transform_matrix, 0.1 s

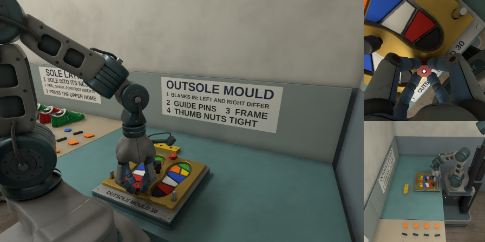R 284 32 63, 0 0 -100, -98 22 0, 24, tips 0 -22 156, 21 0 156, 0 21 156, -22 0 157. Base. Camera -138 -315 450, 84 42 -34, 44 -90 0
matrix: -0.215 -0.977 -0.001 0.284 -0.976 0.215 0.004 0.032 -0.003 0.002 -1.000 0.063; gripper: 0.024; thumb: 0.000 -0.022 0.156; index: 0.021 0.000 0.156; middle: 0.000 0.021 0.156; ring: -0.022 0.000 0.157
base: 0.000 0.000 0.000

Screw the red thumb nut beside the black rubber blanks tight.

matrix: -0.211 -0.977 -0.002 0.284 -0.977 0.211 0.004 0.032 -0.003 0.003 -1.000 0.064; gripper: 0.010; thumb: 0.000 -0.021 0.156; index: 0.019 0.000 0.155; middle: 0.000 0.019 0.155; ring: -0.020 0.000 0.156
